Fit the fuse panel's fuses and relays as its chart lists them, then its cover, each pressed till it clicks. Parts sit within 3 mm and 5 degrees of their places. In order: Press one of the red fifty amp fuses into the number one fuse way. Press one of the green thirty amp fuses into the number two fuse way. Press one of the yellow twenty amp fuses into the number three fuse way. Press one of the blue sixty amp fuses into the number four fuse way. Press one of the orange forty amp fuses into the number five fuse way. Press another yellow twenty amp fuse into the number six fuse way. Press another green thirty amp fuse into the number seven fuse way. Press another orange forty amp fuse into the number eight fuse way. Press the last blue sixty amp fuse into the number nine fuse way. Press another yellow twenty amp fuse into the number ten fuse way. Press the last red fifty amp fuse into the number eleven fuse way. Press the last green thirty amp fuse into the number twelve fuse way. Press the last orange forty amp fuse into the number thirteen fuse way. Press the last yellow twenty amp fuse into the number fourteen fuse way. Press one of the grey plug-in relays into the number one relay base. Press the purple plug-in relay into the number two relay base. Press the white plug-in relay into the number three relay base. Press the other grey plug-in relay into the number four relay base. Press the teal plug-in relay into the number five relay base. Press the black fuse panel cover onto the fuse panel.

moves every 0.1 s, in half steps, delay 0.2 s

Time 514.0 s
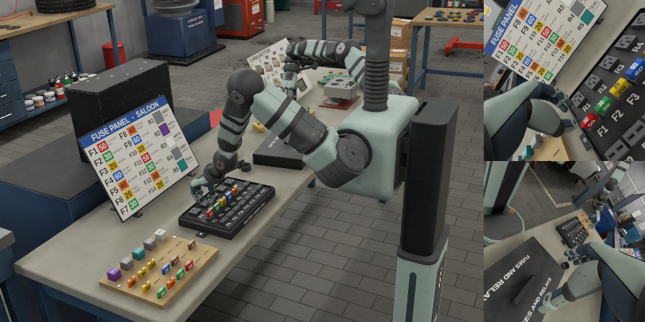C527 R537683736500600500461500408081t513490603i518589604m503590605r489590602e586627699 L457711601497600502584503446020t513477605i520444605m505445605r491466555e497604552

L445500411500498498500
L443502411500496498500
L443502411
L443502411500498500500
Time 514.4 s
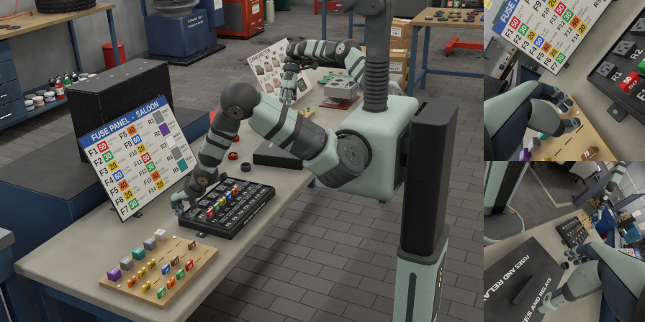C527 R537683736500600500461500408081t513490603i518589604m503590605r489590602e586627699 L445712582498600501585502448020t513477605i520444605m505445605r491466556e494607536

L445500411500496498500
L445502413
L447508417498498500500
L462538440498498500500
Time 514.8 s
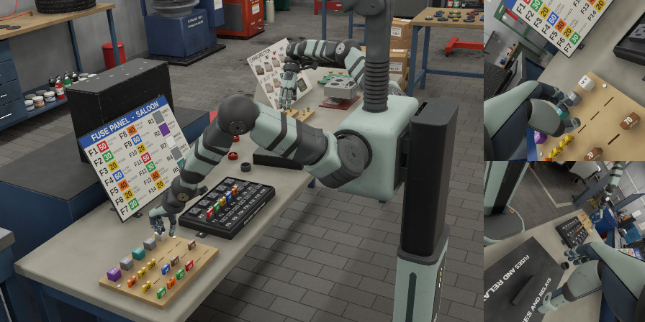C527 R537683736500600500461500408081t513490603i518589604m503590605r489590602e586627699 L432712563500600501586501450020t513477605i520444605m505445605r491466556e493611525

L480564467
L493564486
L500546496
L502524502
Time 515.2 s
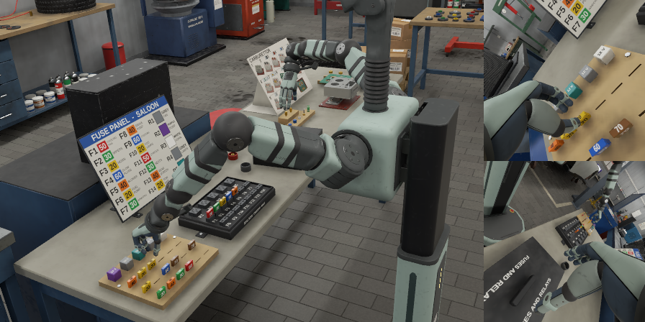C527 R537683736500600500460500408081t513490603i518589604m503590605r489590602e586627699 L423720550500600500587500451020t513477605i520444605m505445605r491466556e489620521

hold
hold
hold
hold
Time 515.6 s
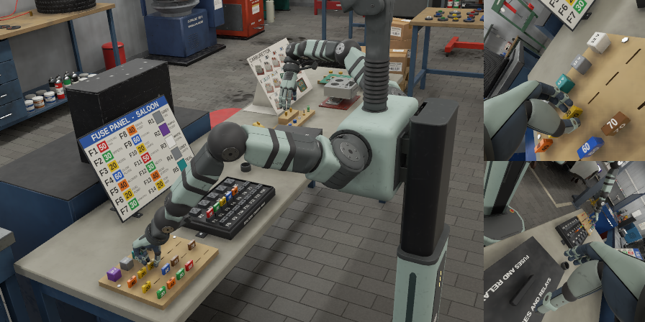C527 R537683736500600500461500408081t513490603i518589604m503590605r489590602e586627699 L423727550500600500587500451020t513477605i520444605m505445605r491466556e487625521

hold
L504498500
hold
hold
L502498500
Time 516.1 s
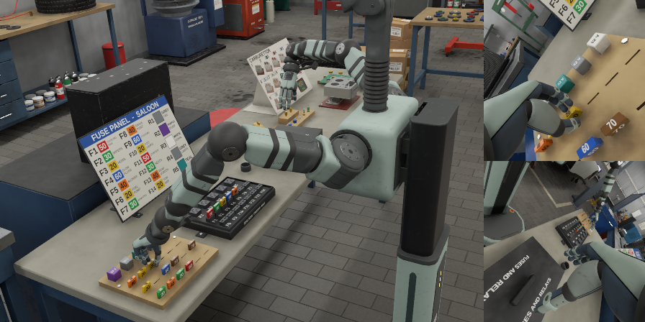C527 R537683736500600500461500408081t513490603i518589604m503590605r489590602e586627699 L423727550500600500587500451020t513477605i520444605m505445605r491466556e487624521

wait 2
L502500500t500496500i500504500m500503500
L502502498t500495500i500506500m500505500
Lt499495500
Lt499495500i500506500m500505500
Lt500495500i500506500m500505500
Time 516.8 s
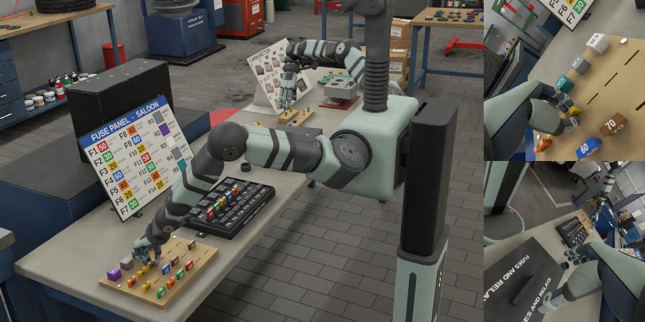C527 R537683736500600500461500408081t513490603i518589604m503590605r489590602e586627699 L423727550500600500587500451015t513475605i520447606m505447605r491466556e487624521

Lt500495500i500506500m500505500
L502498500t500498500i499506500m500505500
L502492500t500496499i499503499m500502499
L502474498t501488495i498505497m500504497r500500498
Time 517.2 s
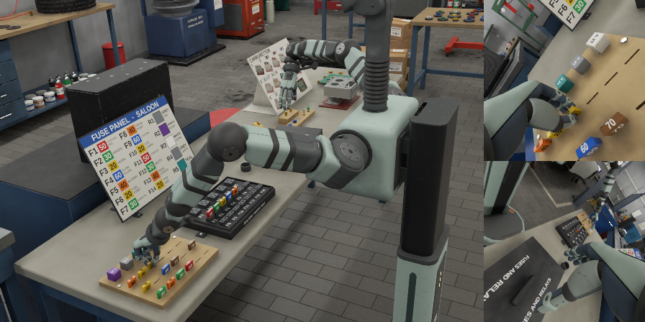C527 R537683736500600500461500408081t513490603i518589604m503590605r489590602e586627699 L423727550500600500587500451005t512471605i521453606m505452606r491466556e487625521

L502454498t502482493i498507496m500506496
L504428502t502481492i498508496m499507496r500500497
L511410511t502483493i498509496m499508496
L528426538r500500498e531448508
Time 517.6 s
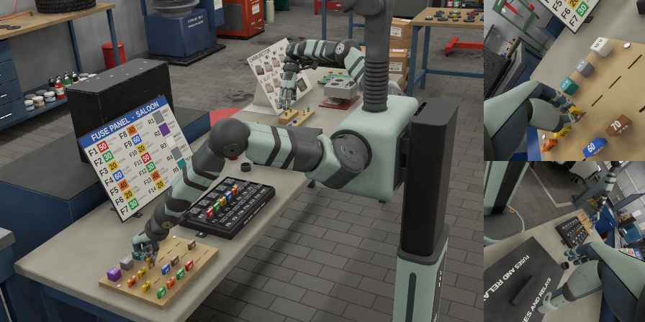C527 R537683736500600500461500408081t513490603i518589604m503590605r489590602e586627699 L423722550500600500587500451003t512469604i520454605m506453605r491466554e489621521

L546454567t503484494r500500498
L555480583500498502500i498509497r500500498
L559492587
L561498589r500500498
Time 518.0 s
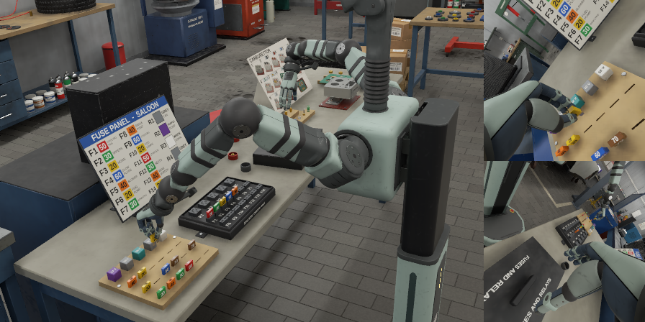C527 R537683736500600500460500408081t513490603i518589604m503590605r489590602e586627699 L429707558500600500587500451002t512469604i520454605m505453605r491466552e495609522

L559498589
L561500587502500500500
L561498587502498502500r500499498
L559498589
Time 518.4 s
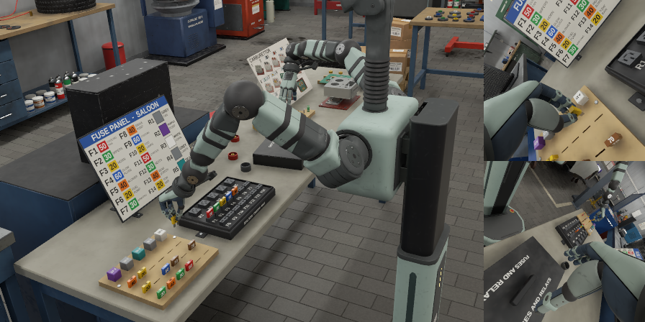C527 R537683736500600500461500408081t513490603i518589604m503590605r489590602e586627699 L441706578499600500587501452002t512469604i521454606m505453605r491466549e497604534

L559498587
L561498587
L559498587502500502500r500499499
L559498587502498502500
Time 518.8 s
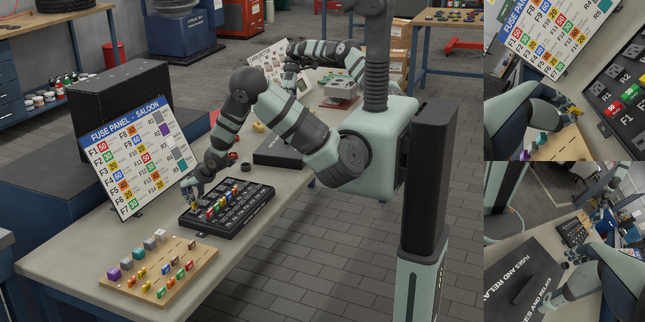C527 R537683736500600500461500408081t513490603i518589604m503590605r489590602e586627699 L454706597498600501588502452002t512469604i521454606m505453605r491465548e500601550

L559498587
L559498587
L559498585502500502500
L559498585
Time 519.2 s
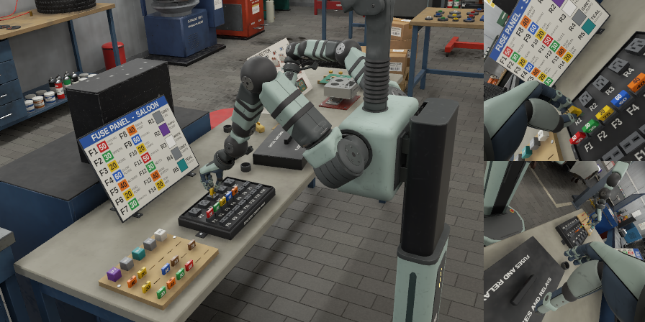C527 R537683736500600500461500408081t513490603i518589604m503590605r489590602e586627699 L467706617497600502588504453002t512469604i521454606m505453605r491464547e508601568

L557500585500498502500e532524564
L553514577500498502500e507540554
L544528564e482554541
L526542537e470558530
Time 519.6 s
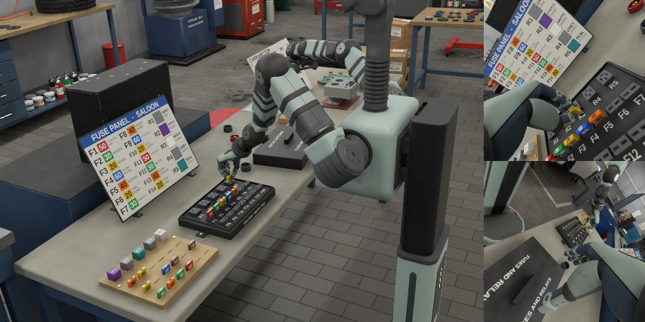C527 R537683736500600500461500408081t513490603i518589604m503590605r489590602e586627699 L479706636496600502588505454002t512469604i521454606m505453605r491464547e516604583

L509544512e469552518
L502528498e480532507
hold
hold
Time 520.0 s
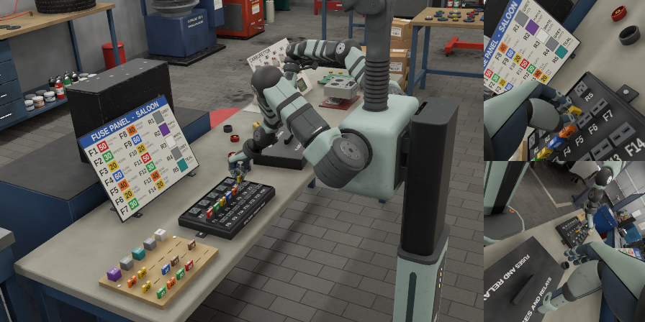C527 R537683736500600500461500408081t513490603i518589604m503590605r489590602e586626699 L485714645495600502589505454002t512469604i521454606m505453605r491464547e512614589

hold
hold
hold
L498500496
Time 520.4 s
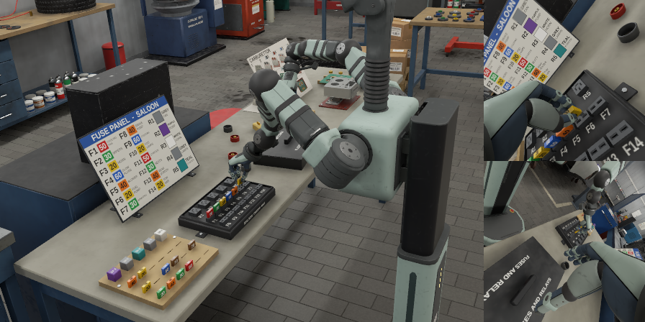C527 R537683736500600500461500408081t513490603i518589604m503590605r489590602e586627699 L486715645495600502589505454002t512469604i521454606m505453605r491464547e511616589

hold
hold
L500498496
hold
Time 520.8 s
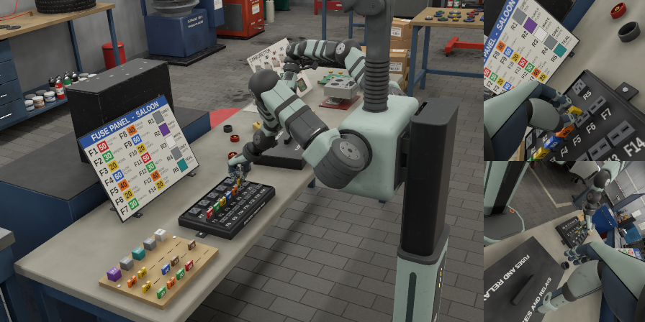C527 R537683736500600500461500408081t513490603i518589604m503590605r489590602e586627699 L485715645495600502589505454002t512469604i521454606m505453605r491464547e511616589

hold
L502502496504496500500
L502504496506492500500
L502508496
L502510498
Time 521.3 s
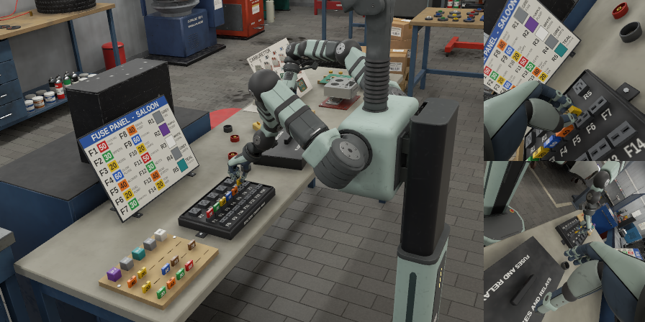C527 R537683736500600500461500408081t513490603i518589604m503590605r489590602e586627699 L485716645495600504590506456002t512469604i521454606m505453605r491464547e510616589

L502512498
L500514496
L500510496
hold
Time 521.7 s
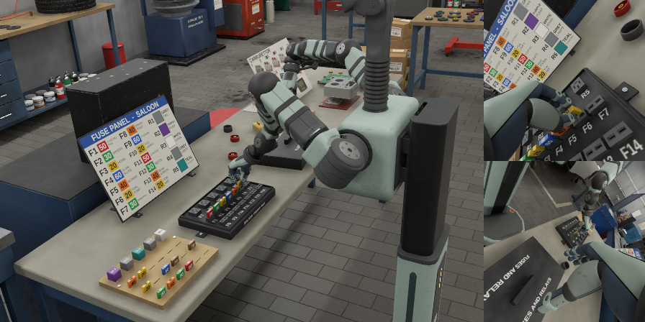C527 R537683736500600500461500408081t513490603i518589604m503590605r489590602e586627699 L485718645495600504590506457002t512469604i521454606m505453605r491464547e510618590

hold
L500512496t504479491i497512495m499510495
L500520496t506465480i495519490m499517490r500500501e484524503
L502524496t509456466i493525485m498523484e480528501
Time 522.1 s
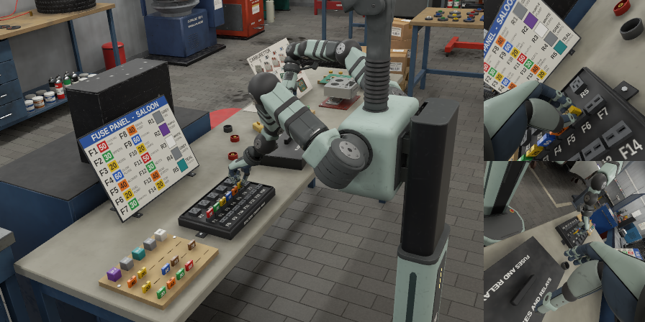C527 R537683736500600500460500408081t513490603i518589604m503590605r489590602e586627699 L485719645495600505590507457002t512469604i521454606m505453605r491464547e510618591

L500526494t509455465i493525484e482530503
hold
Lr500500499
Lt509456465
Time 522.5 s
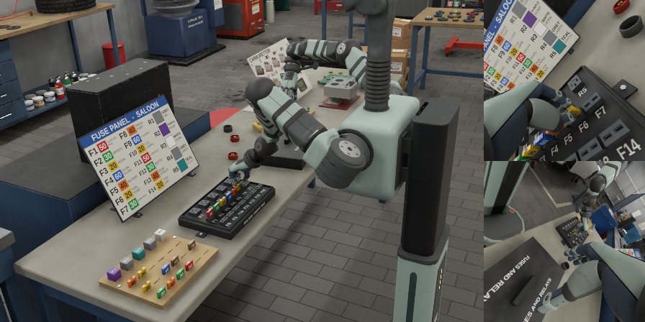C527 R538683736500600500460500408081t513490603i518589604m503590605r489590602e586627699 L485721645494600505590507457000t512467604i520455605m505454604r491464548e507621590

hold
Lt507463476i495520489m498518489
L500508494t502486495i498507497m499507497
L500500494t500501500i500499500m499500500
L500498496m500500499
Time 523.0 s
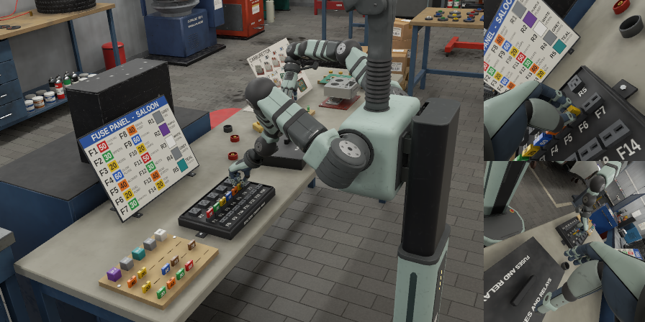C527 R538683736500600500461500408081t513490603i518589604m503590605r489590602e585627699 L485721645494600505590507457001t512468604i520455605m506454604r491464547e507622590

L502494494m500499500
L502474494t500499500i500499500
L499456488t500501500i500497500m500497500
L488452461t500505499i500493499m500493499r500501503
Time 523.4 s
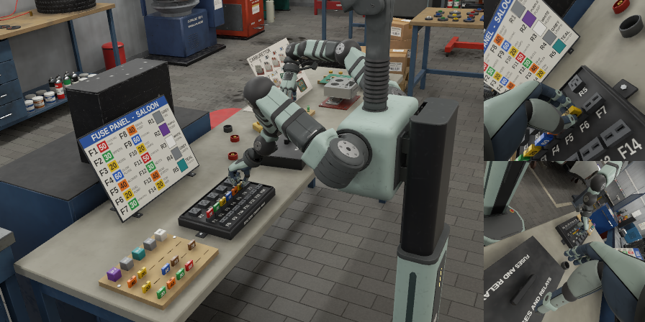C527 R537683736500600500461500408081t513490603i518589604m503590605r489590602e586627699 L485720645495600504590506457006t512471604i520453606m505452605r491464547e507621590

L476462429t501507500i500492500m500492500r500502505
L467480410500502498500t501505500m500495501r500502507
L464496404
L464502402498502498500r500500504
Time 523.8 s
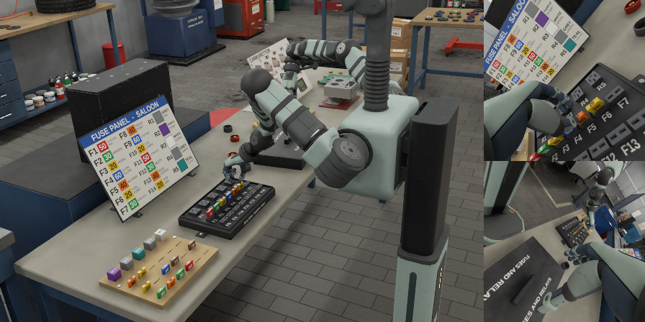C527 R537683736500600500461500408081t513490603i518589604m503590605r489590602e586626699 L482711635495600505590506457018t512476604i520446605m505445604r491466550e505612581

L464500402e463494412
L464500400498502500500
L464500400498502500500
L464502400498502498500
